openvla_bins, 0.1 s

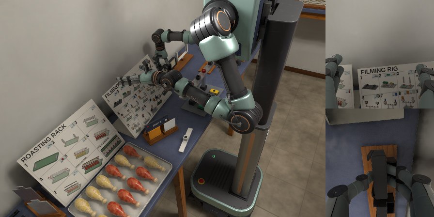R 1 -275 1573, 11 71 70, -84 -31 45, 16, tips 0 -16 145, 12 17 146, -12 17 146. L -147 -162 1076, -78 -20 59, 59 -53 61, 126, tips 0 75 145, 12 -74 147, -12 -74 147. Base. Camera 1000, -11 -71 -69

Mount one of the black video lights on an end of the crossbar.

127 124 124 128 128 128 2 128 128 128 128 128 128 128 128 128 128 128 128 128 128 128 255 128 128 128 128 128 128 128 128 128 128 128 128
